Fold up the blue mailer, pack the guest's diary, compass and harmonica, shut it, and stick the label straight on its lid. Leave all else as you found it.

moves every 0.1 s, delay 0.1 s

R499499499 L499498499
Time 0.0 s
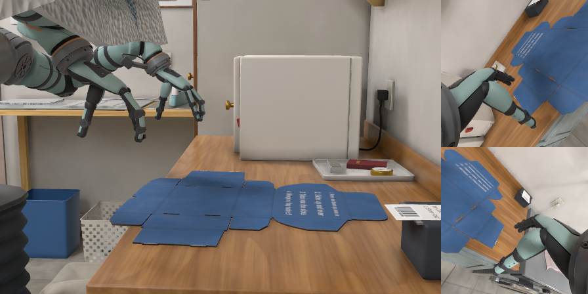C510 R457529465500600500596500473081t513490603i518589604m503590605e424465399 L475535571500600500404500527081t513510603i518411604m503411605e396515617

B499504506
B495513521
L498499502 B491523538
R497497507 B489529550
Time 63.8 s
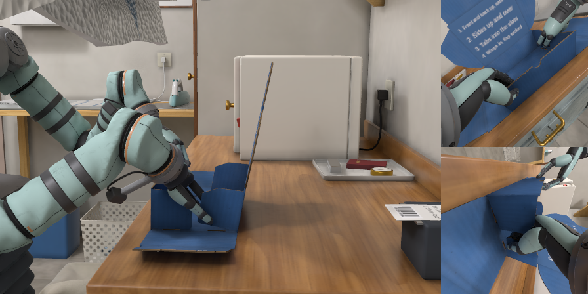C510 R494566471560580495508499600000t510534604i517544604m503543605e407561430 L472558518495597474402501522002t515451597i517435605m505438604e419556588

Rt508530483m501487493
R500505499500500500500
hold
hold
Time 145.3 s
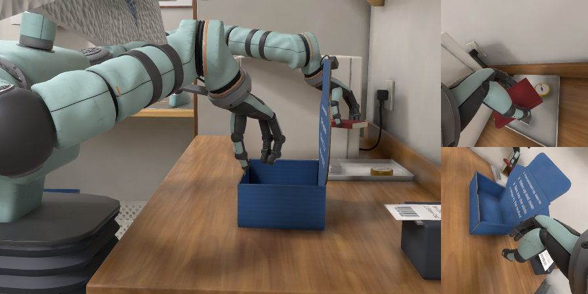C510 R513538459507600505579492561029t513518604i518560605m504560605e445517390 L575538578522595478428500430057t512494605i518425606m504424605e486490614

L471499485499518501500
L471499485499519501500
L471499485500519501500e487498513
L471499485500518501500e488497511
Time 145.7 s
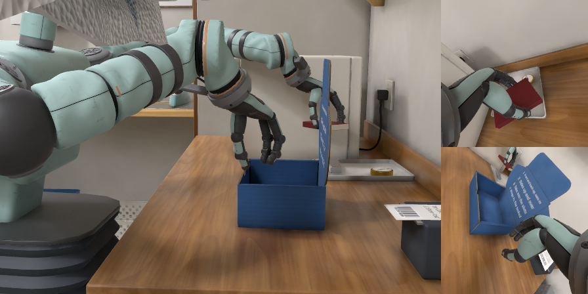C510 R513538459507600505579492561029t513518604i518560605m504560605e445517390 L562538571515595473412501453057t512494605i518425606m504424605e479490623

L472499485499518501500
L471499485499519500500
L471499485500519500500t503479498
L472499484500518501500
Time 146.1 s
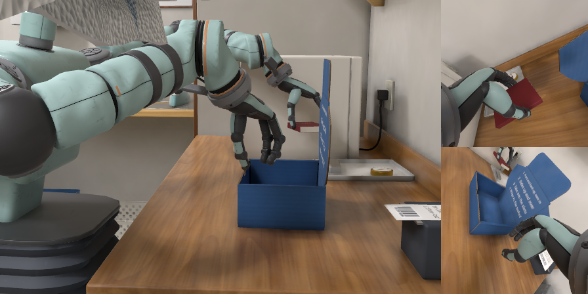C510 R513538459507600505579492561029t513518604i518560605m504560605e445517390 L548538564506595470402501483057t512494605i518425606m504424605e473489629

L472499483500518501500
L473499480499519500500
L474500476499519500500
L477500469500518501500
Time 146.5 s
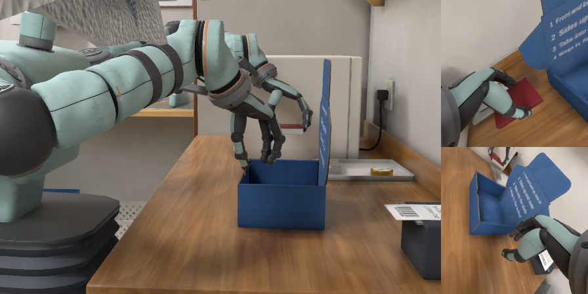C510 R513538459507600505579492561029t513518604i518560605m504560605e445517390 L536538556497595469401501511057t514494605i518425606m504425605e469489632

L480501462500518501500t500479497
L486502456500516500500e523500480
L491503451499514500500
L494503449499513500500
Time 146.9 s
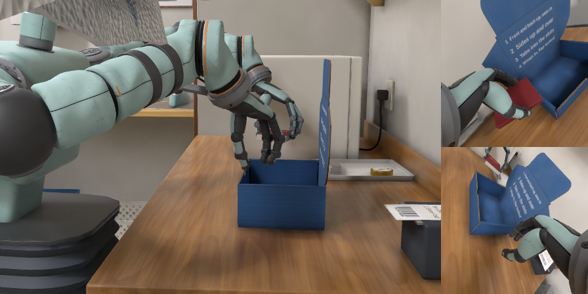C510 R513538459507600505579492561029t513518604i518560605m504560605e445517390 L528540538489595471406500535057t513494604i518425606m504425605e475489626

L495502449500512500500
L495502449500512500500
L495502449499512500500
L496503450499512499500
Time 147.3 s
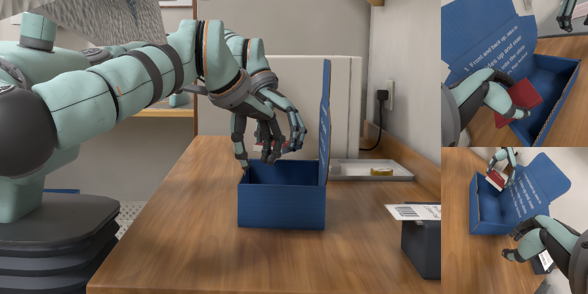C510 R513538459507600505579492561029t513518604i518560605m504560605e445517390 L526542515483595474415499553057t513494604i518425606m504424605e488491611

L496503451499511499500
L496502458499509500500
L497501469500507500500e509504472
L498499484500504499500
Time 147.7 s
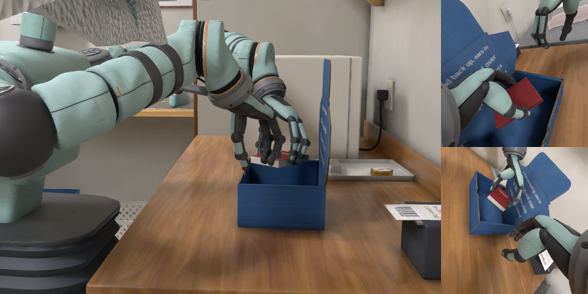C510 R513538459507600505579492561029t513518604i518560605m504560605e445517390 L525544495479595477425499566057t513494604i518425606m504424605e497495594

L498498496499501499500
hold
hold
hold
